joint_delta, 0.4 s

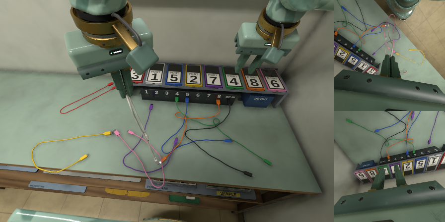R joints 115 40 -100 104 122 -98 93, 505 -173 1154, 26 1 -97, -1 100 1, 26. L joints 138 32 -106 124 147 -96 144, 341 112 1200, 10 5 -99, -51 86 -1, 2. Torso joints 387. Base. Head 6 52. Camera 125 7 1417, 62 6 -78, 10 -100 0

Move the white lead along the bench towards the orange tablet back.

L434711523519460390171498 B500500500 E501500
